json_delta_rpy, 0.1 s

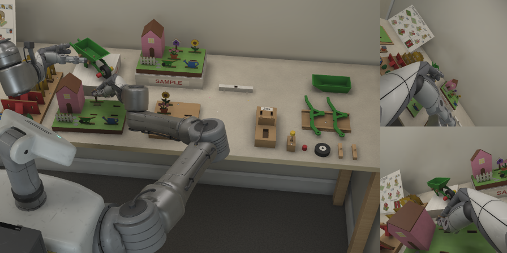R 746 169 81, -5 83 -56, 100 8 3, 0, tips 17 42 133, 18 55 135, 7 48 68, -11 46 60. L 575 131 374, 72 -66 -21, -60 -74 30, 104, tips 9 10 133, 25 -112 135, 6 -113 135, -11 -113 131. Base. Camera -623 -565 1358, 70 20 -69, 27 -96 -1

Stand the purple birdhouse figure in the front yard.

{"right": {"position": {"x": 0.1, "y": -0.5, "z": -1.6}}}
